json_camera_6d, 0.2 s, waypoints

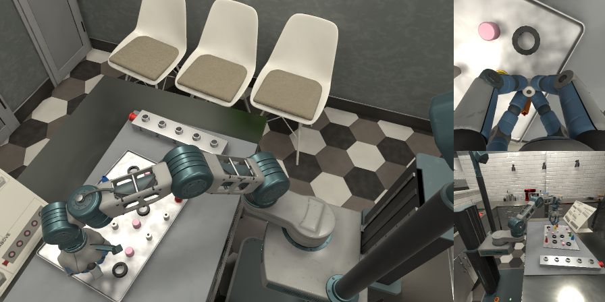R -368 310 905, -6 61 79, -77 48 -42, 13, tips 0 -17 157, 16 0 158, 0 15 157, -16 0 158. Base. Camera 993, 5 -60 -79
{"arm": {"position": [-0.368, 0.310, 0.905], "rotation": [0.641, 0.631, -0.437, -0.766, 0.484, -0.423], "gripper": 0.013, "thumb": [0.000, -0.017, 0.157], "index": [0.016, 0.000, 0.158], "middle": [0.000, 0.015, 0.157], "ring": [-0.016, 0.000, 0.158]}, "base": [0.000, 0.000, 0.000]}

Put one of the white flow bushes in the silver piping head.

{"arm": {"position": [-0.364, 0.268, 0.892], "rotation": [0.640, 0.632, -0.438, -0.767, 0.484, -0.422], "gripper": 0.001, "thumb": [0.000, -0.009, 0.153], "index": [0.002, 0.000, 0.150], "middle": [0.000, 0.002, 0.150], "ring": [-0.002, 0.000, 0.150]}, "base": [0.000, 0.000, 0.000]}
